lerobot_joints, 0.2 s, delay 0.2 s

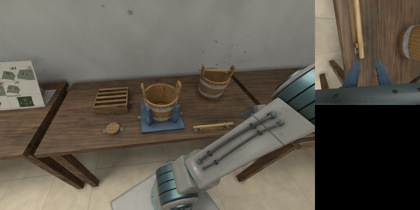R joints 112 29 20 108 38 46 -10, 133 -507 129, 57 -13 -81, 75 -33 58, 32. Torso joints 464. Base. Camera -7 108 678, 60 -36 -71, -52 -85 0
{"j1.pos": 111.9, "j2.pos": 28.8, "j3.pos": 19.5, "j4.pos": 108.0, "j5.pos": 37.6, "j6.pos": 46.0, "j7.pos": -10.3, "grip.pos": 29, "t1.pos": 464.1, "forward.pos": 0.0, "left.pos": 0.0, "turn_left.pos": 0.0}

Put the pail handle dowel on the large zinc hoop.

{"j1.pos": 112.5, "j2.pos": 38.7, "j3.pos": 21.3, "j4.pos": 105.7, "j5.pos": 40.3, "j6.pos": 41.0, "j7.pos": -16.3, "grip.pos": 29, "t1.pos": 464.5, "forward.pos": 0.0, "left.pos": -0.1, "turn_left.pos": 0.0}
